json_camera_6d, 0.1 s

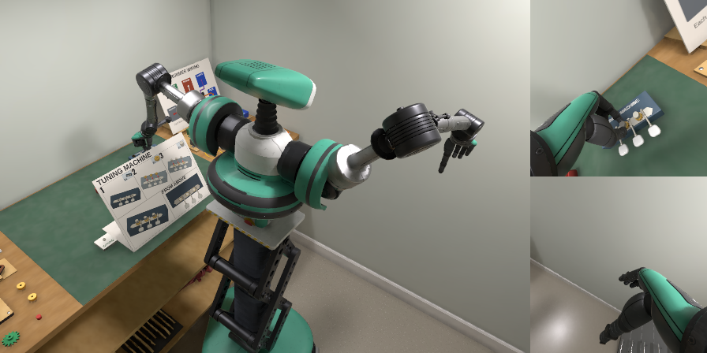R 587 -50 1185, -5 78 62, 60 -48 64, 96, tips 15 -12 123, 21 106 124, 4 106 125, -13 107 122, -28 104 102. L -574 -129 1776, -5 79 61, 76 43 -48, 1, tips 15 -36 124, 16 -59 127, 6 -44 63, -10 -42 56, -22 -42 51. Base. Camera 1092, 5 -78 -62
{"right": {"position": [0.587, -0.050, 1.185], "rotation": [-0.800, -0.404, 0.444, 0.598, -0.476, 0.645], "gripper": 0.096, "thumb": [0.015, -0.012, 0.123], "index": [0.021, 0.106, 0.124], "middle": [0.004, 0.106, 0.125], "ring": [-0.013, 0.107, 0.122], "little": [-0.028, 0.104, 0.102]}, "left": {"position": [-0.574, -0.129, 1.776], "rotation": [0.642, -0.445, 0.625, 0.765, 0.427, -0.482], "gripper": 0.001, "thumb": [0.015, -0.036, 0.124], "index": [0.016, -0.059, 0.127], "middle": [0.006, -0.044, 0.063], "ring": [-0.010, -0.042, 0.056], "little": [-0.022, -0.042, 0.051]}, "base": [0.000, 0.000, 0.000]}

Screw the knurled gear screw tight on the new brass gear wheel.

{"right": {"position": [0.588, -0.049, 1.185], "rotation": [-0.800, -0.404, 0.443, 0.598, -0.476, 0.645], "gripper": 0.096, "thumb": [0.015, -0.012, 0.123], "index": [0.021, 0.106, 0.124], "middle": [0.004, 0.106, 0.125], "ring": [-0.013, 0.107, 0.122], "little": [-0.028, 0.104, 0.102]}, "left": {"position": [-0.572, -0.130, 1.777], "rotation": [0.446, -0.532, 0.720, 0.893, 0.316, -0.320], "gripper": 0.002, "thumb": [0.015, -0.034, 0.124], "index": [0.016, -0.059, 0.126], "middle": [0.006, -0.044, 0.064], "ring": [-0.010, -0.041, 0.057], "little": [-0.021, -0.041, 0.051]}, "base": [0.000, 0.000, 0.000]}
